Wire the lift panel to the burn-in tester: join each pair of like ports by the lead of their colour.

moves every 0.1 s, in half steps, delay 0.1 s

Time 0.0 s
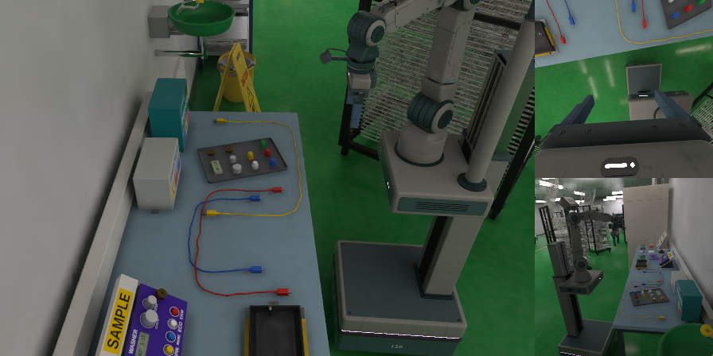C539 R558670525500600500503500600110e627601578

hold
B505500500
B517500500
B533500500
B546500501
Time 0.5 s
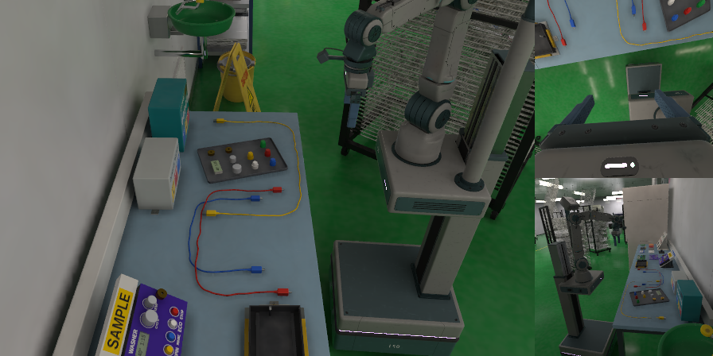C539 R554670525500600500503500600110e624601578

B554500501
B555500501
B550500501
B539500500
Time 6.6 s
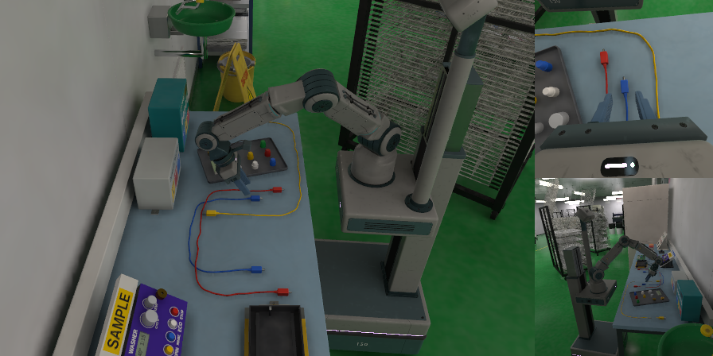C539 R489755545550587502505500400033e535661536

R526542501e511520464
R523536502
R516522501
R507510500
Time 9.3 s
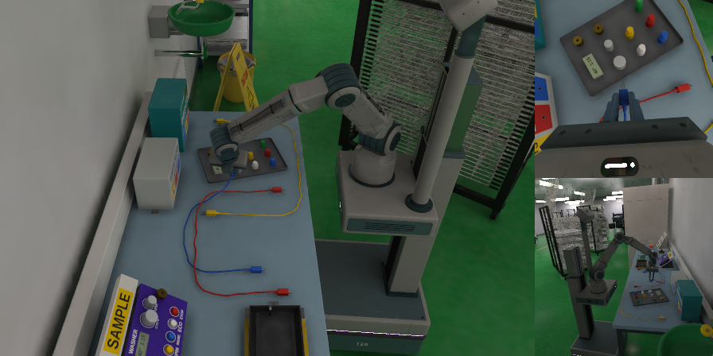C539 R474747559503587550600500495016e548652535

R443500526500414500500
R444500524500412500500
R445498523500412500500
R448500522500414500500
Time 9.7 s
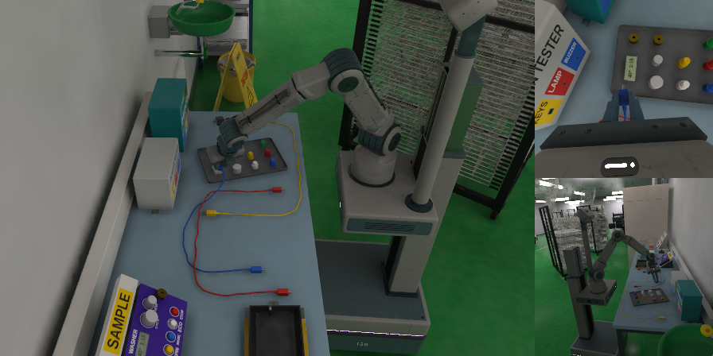C539 R462747565472587541583500556016e549646544

R452502520498418499500
R456504518498422499500
R458506515498426499500e470494599
R461512514498428499500e466504598
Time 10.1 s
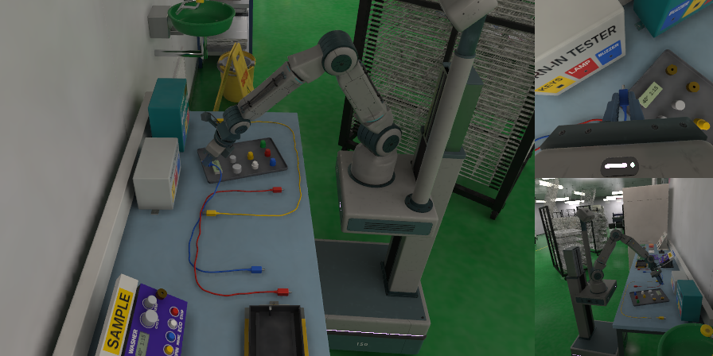C539 R451748569453587514528500596016e545641567

R460520516500444500500e461516587
R455532520500470500500e451528556
R459540517
R472534509
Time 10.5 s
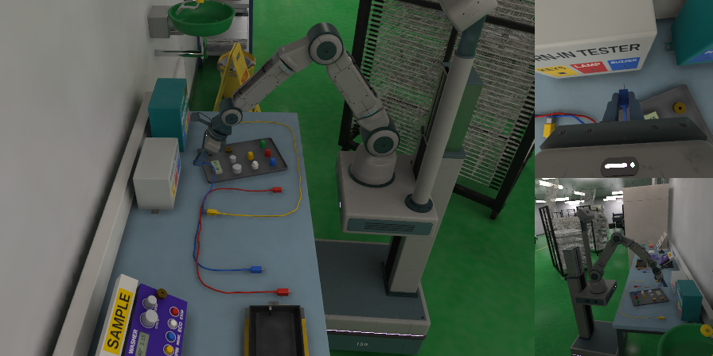C539 R443752573451587499496500600016e538644579

R487520505
R496508502
hold
hold
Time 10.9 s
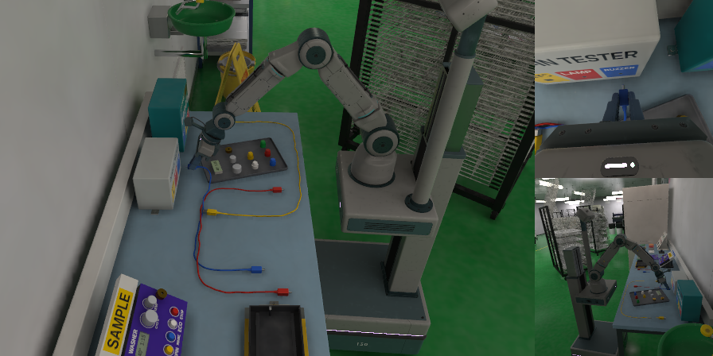C539 R439757574451587498496500600016e533648580

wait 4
R498498499
R494496498
R491496496
R490496498
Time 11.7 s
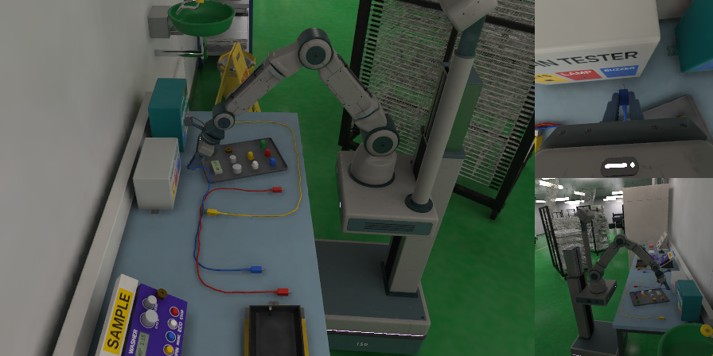C539 R438756574451587498496500600016e533648580

R490494498
R490494498
R490498498
R490498498498500499500
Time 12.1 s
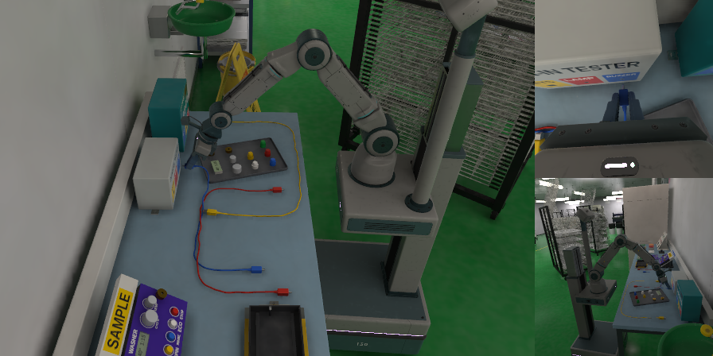C539 R436755573451587498496500600016e532649580

R490498500
R490500500
R488502499
R488500499
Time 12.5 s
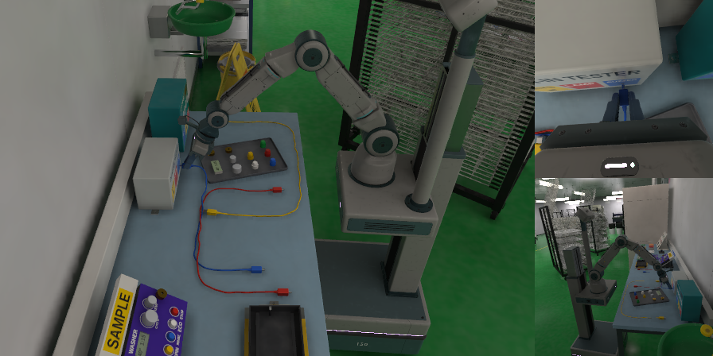C539 R434755573452587498496500600016e531650580

R487500501
R486502500
R483502500
R481502499
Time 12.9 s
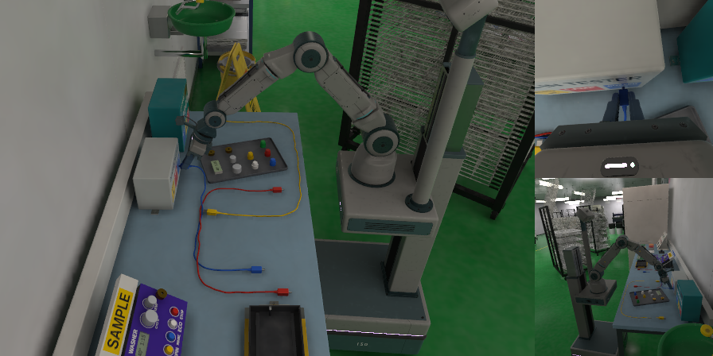C539 R432755573452588498496500600016e530651580

R478502500
R484502499
R484502499499500504500
R486502500
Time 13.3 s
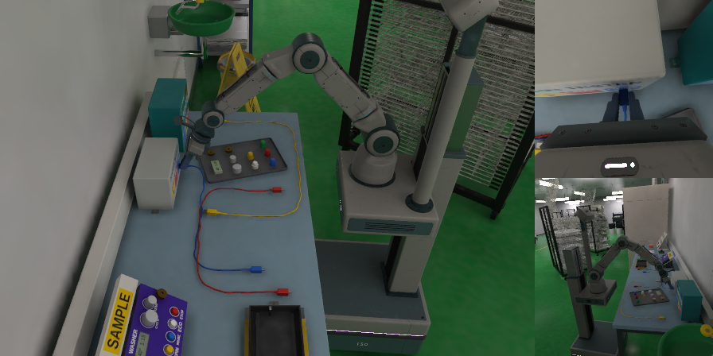C539 R431755573453588498496500600016e529652580

R490502500
R494500501
R497500500
hold
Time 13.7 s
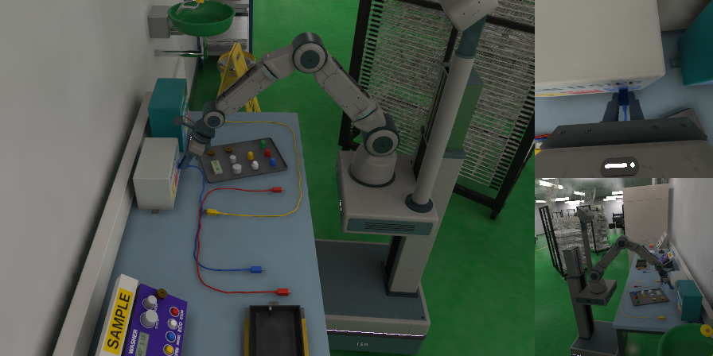C539 R431755573452588498496500600016e529652581

hold
R500500500
R503500500
hold
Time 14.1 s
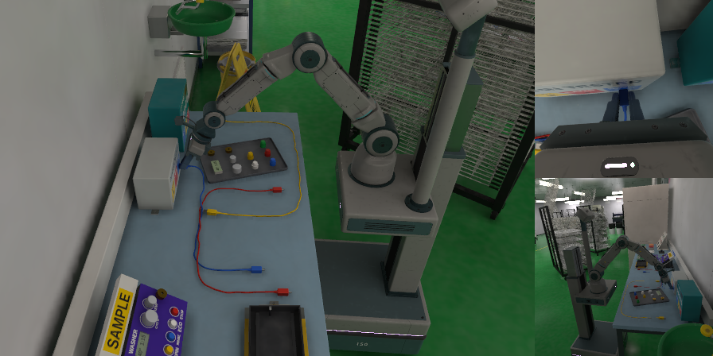C539 R431755573451587498496501600016e529651580

hold
R503500500501500498520
hold
hold
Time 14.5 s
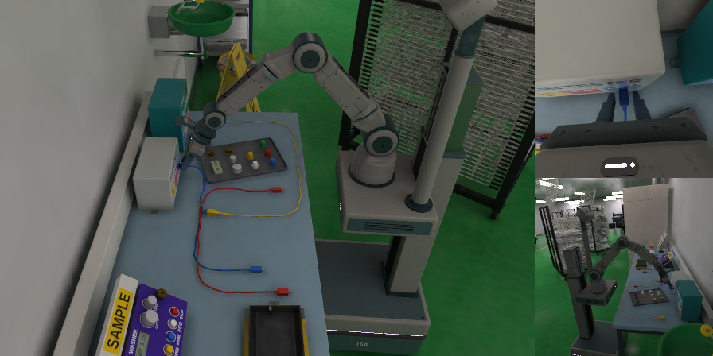C539 R431755573451587498496500600036e529651580

hold
R504494501
R509484501
R522466500
R540446499500500500503
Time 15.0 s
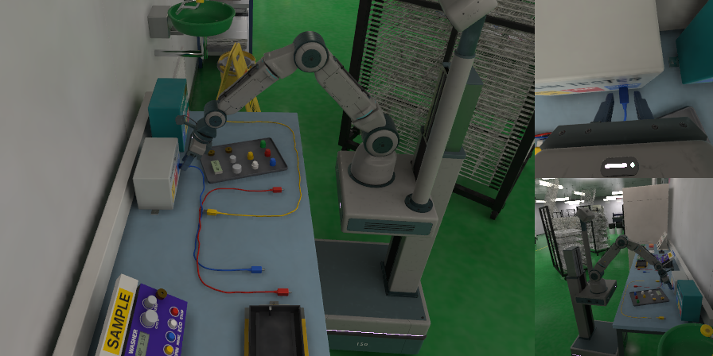C539 R432754573451587498496500600036e531650580

R553446498500516500500e559456485
R556462497500544500500e555466448
R554480496500564500500e547480418
R553490493500574500500
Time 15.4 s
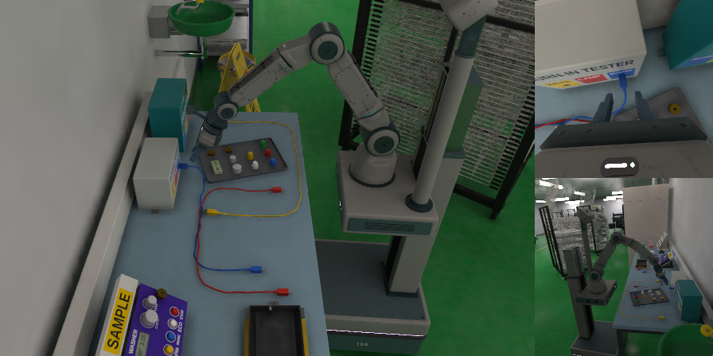C539 R444744573452587508516500599039e544641571

R555494495502576501500
R558498494502580501500
R562500492502584501500
R565500491500586500500
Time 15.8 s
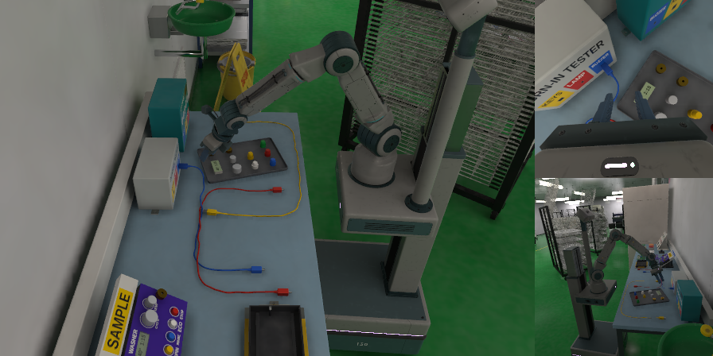C539 R454743571461587529561501579039e549642556

R567500488500586500500
R568502489500586500500
R569502485501586498500
R569504485501586498500
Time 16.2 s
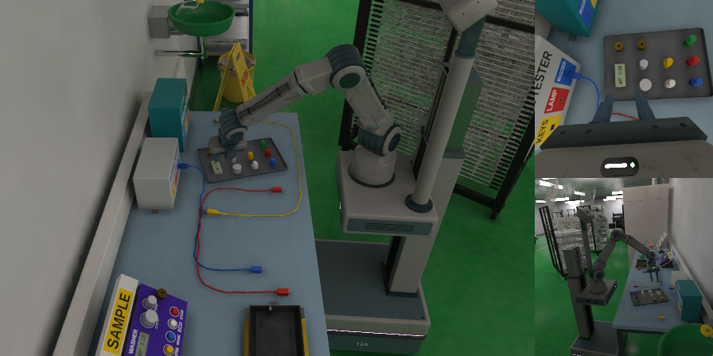C539 R470743569490587548598501520039e551647542

R569506482500584500503
R569508482500584500500
R567510481501586498500
R565514480501586498500
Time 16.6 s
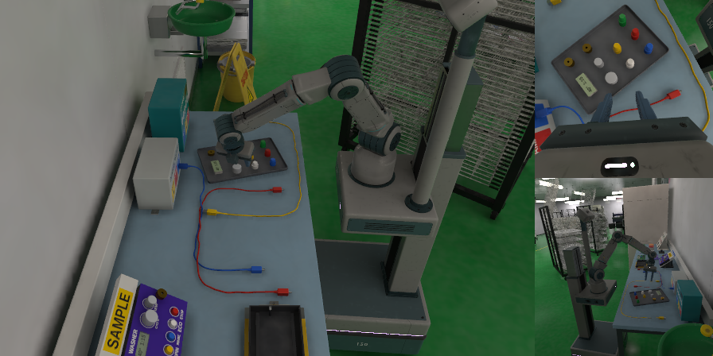C539 R483744565516587546594501466042e549650537

R564518479500584500500
R562522477498584499500
R557524478498582499500
R548526480500574500500
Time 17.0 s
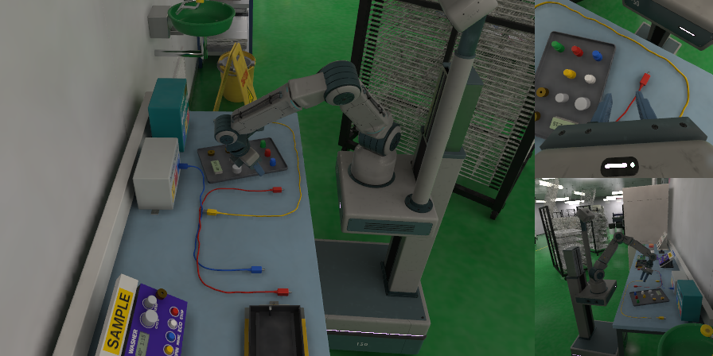C539 R497748560541587528555500417042e547652536

R539522483500562500500
R525516488498544499500
R515510493498526499500
R507504497500512500500
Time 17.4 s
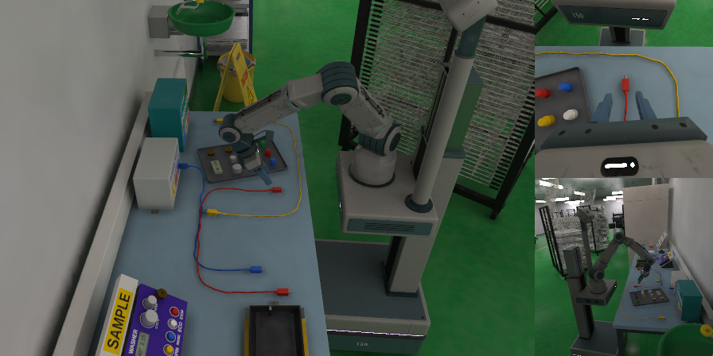C539 R505752556550587506512500401042e546652536

R503502500
R500500500
hold
hold
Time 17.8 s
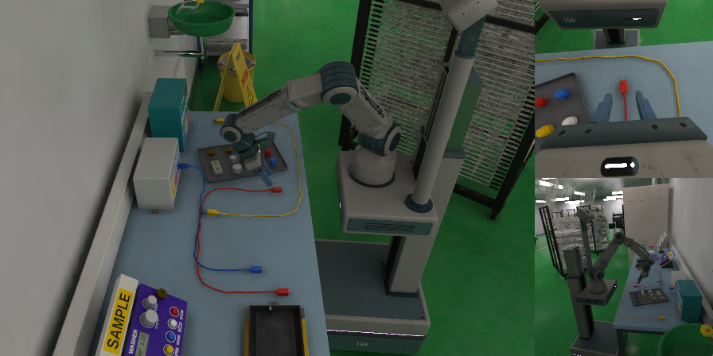C539 R506753556550586503507500400042e546652536

hold
R506512502500500500497
R515524503500500500491
R524538504500498500500
R527546504
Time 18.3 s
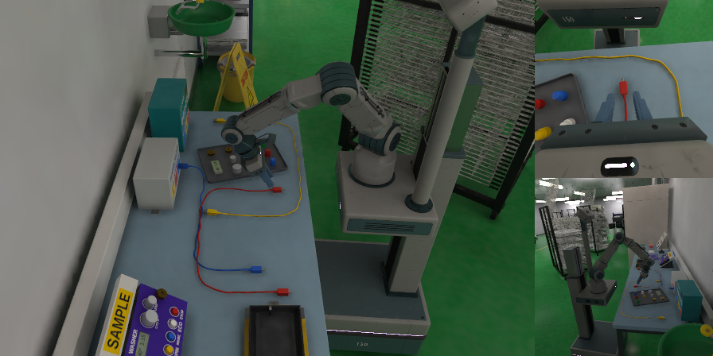C539 R508756556550586503507500400033e546653535

R524540504500498500500
R516524501
R507510500
R502504501499500502497
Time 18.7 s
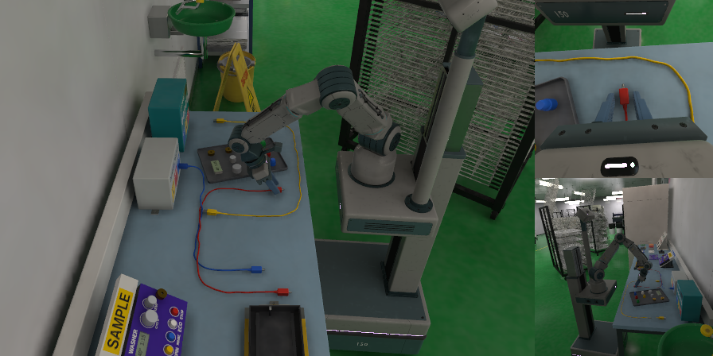C539 R513763556550586504508500400033e545654534

R499500502500500500497
R500500500500500500500
R500500500
R502500501500500500470
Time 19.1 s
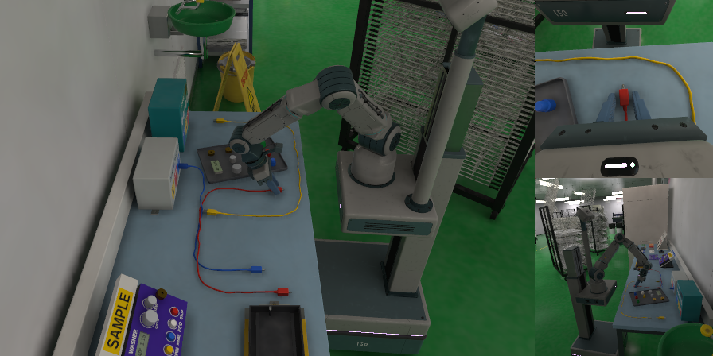C539 R513764556550587504508500400030e545655534

hold
hold
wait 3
R498486499
R496472499500496500500
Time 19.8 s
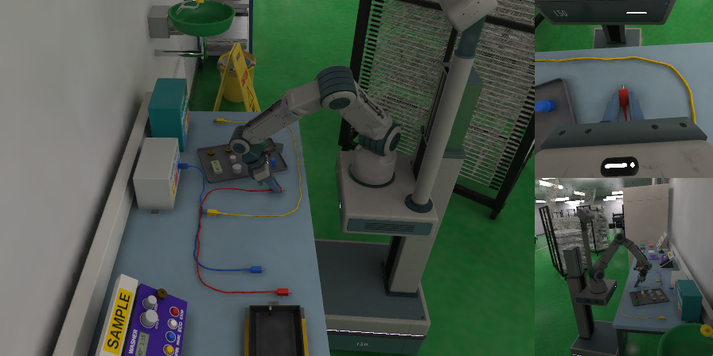C539 R513764557550587504508500400016e545654534

R491464503500474500500
R481460506500450500500
R471456507500430500500
R460454509500418500500
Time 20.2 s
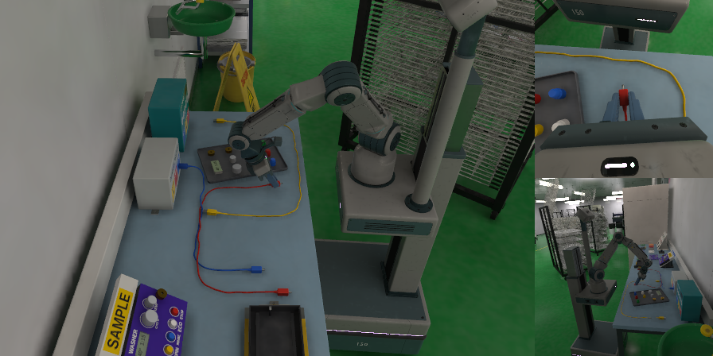C539 R510755557547587516533500406016e551650535

R448460508502414501500
R439470506502414501500
R433482505501414498500
R428488501500414500500
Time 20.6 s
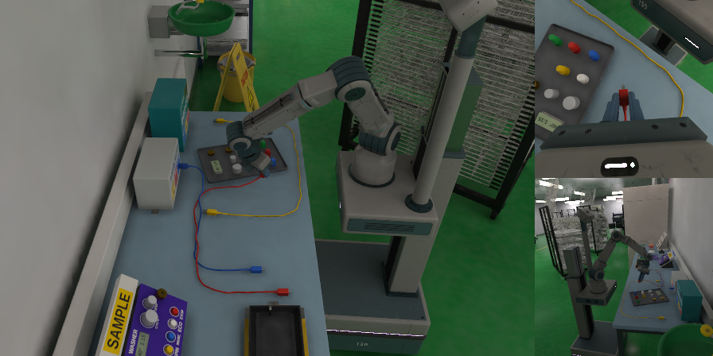C539 R498748559528587541583500444016e554648535

R427494500500414500500
R428496498500412500500
R426500497500412500500
R427500496499414502500
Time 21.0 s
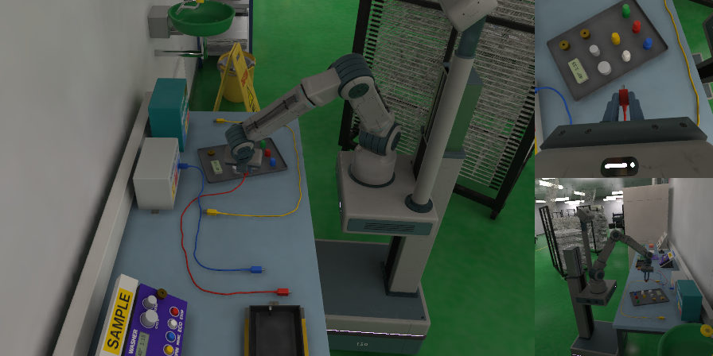C539 R484747560502587550600499497016e555647537

R427500496499414502500
R429498494500414500500
R428500491500414500500
R431500491500414500500
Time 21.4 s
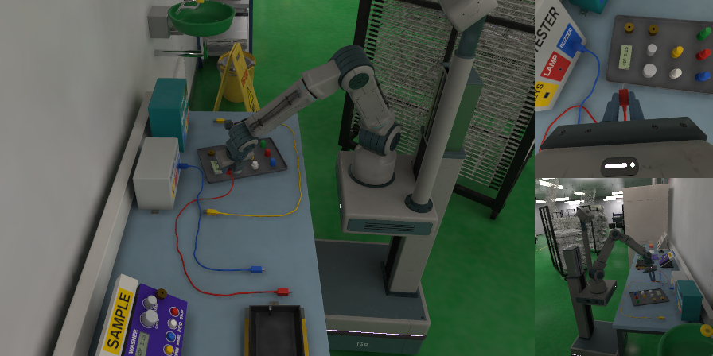C539 R467747558469587538577499564016e554643545

R435502491500416500500
R439504489498420499500
R441510490498424499500
R444514493498426499500e447508587
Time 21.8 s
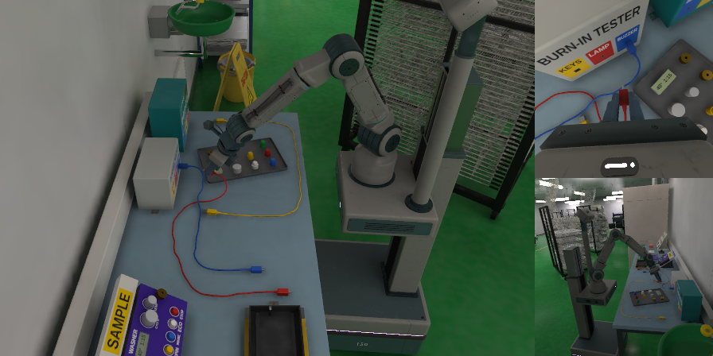C539 R455747556454587517533499595016e549641556

R445524498497448500500e444520563
R446538504e442532530
R459540506500496500500
R478530504
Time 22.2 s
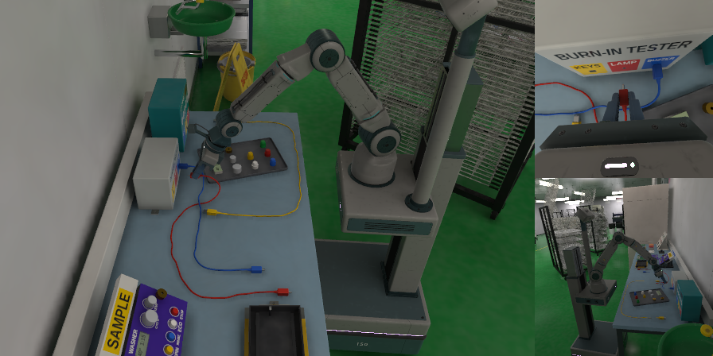C539 R443752556450587498496500600016e538645569

R491514503
R496506502
hold
hold
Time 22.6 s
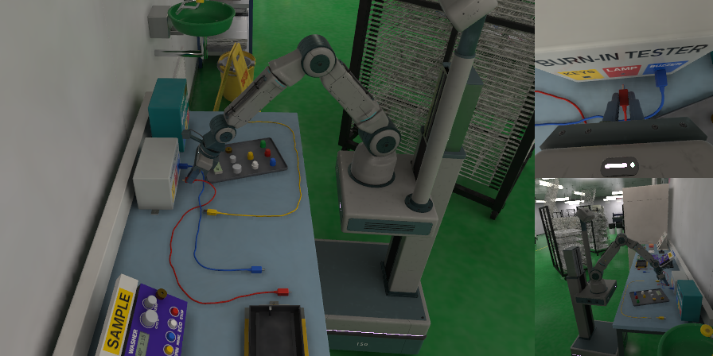C539 R439756556450587498496500600016e534648569

hold
hold
R494498501
R492496501
R490496500498500499500
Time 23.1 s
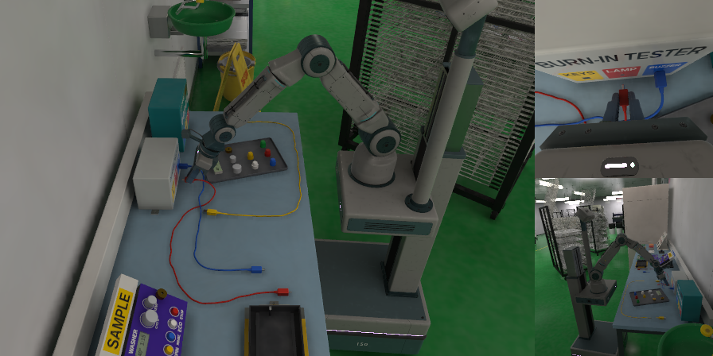C539 R438756557450587498496500600016e533649569

R490496500
R489498502
R490498500
R490498500
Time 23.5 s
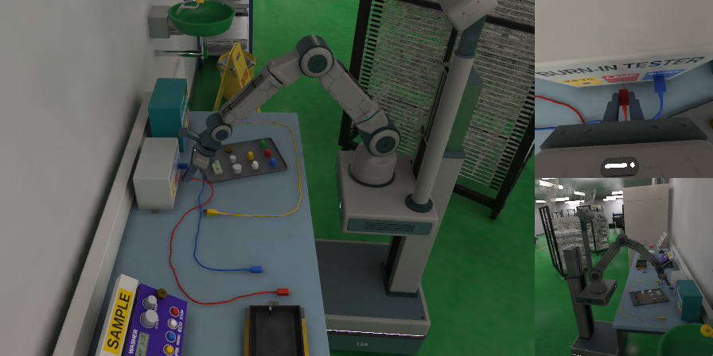C539 R436755557451587498496500600016e532650570

R488498499
R488500499
R488500499
R489500502
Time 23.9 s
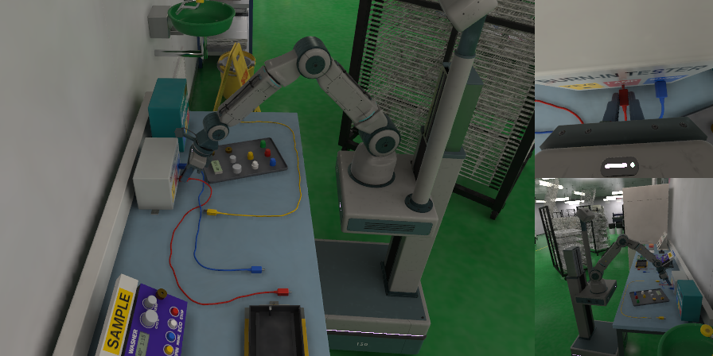C539 R434755556451587497496501600016e531651571

R487502501
R484502501
R483502500
R480502501
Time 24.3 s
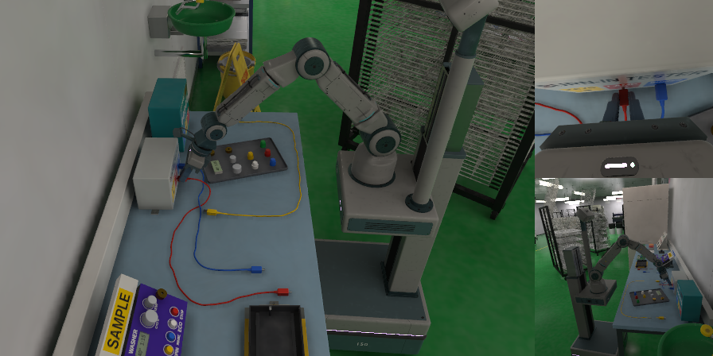C539 R433755556452588498496500600016e530652571

R478504500
R483502500
hold
R486502500
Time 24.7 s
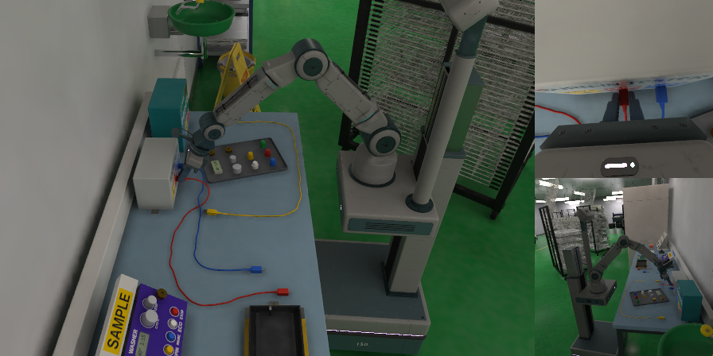C539 R432755556452588498496500600016e529653571

R490502500
R494502501
R496502502
hold
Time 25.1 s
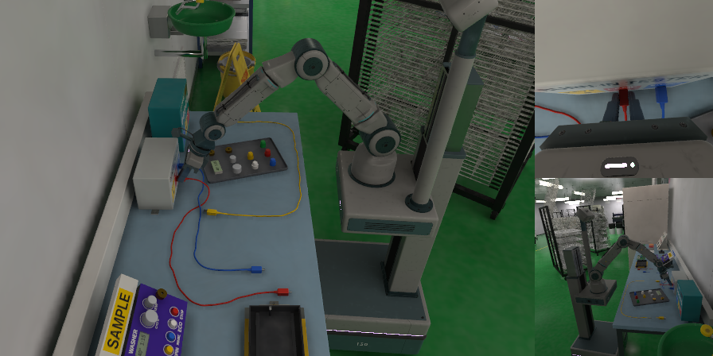C539 R432755556451587498496501600016e529652571

hold
R499502502
R502502501
R503502502
hold
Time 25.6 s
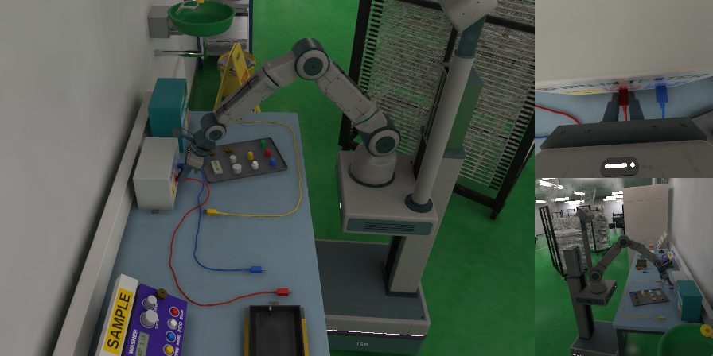C539 R432755556450587497496501600016e530652571

hold
R503500502501500498520
hold
R502500501
hold
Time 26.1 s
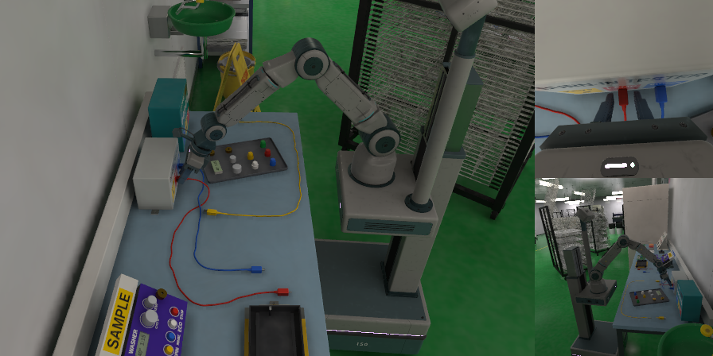C539 R432755557451587498496500600036e530652571

R503496500
R507486500
R517472500
R529454496
